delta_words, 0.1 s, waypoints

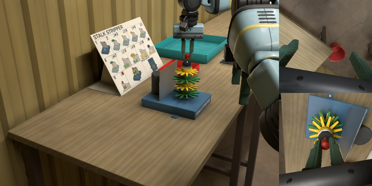R 176 403 1197, 0 100 0, -99 0 12, 17. L 245 342 740, 0 100 0, -11 0 -99, 110. Base. Camera 629, -1 42 91, 100 2 0

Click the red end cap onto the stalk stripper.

R down 6 cw 1 close 16 L right 0 B501500500
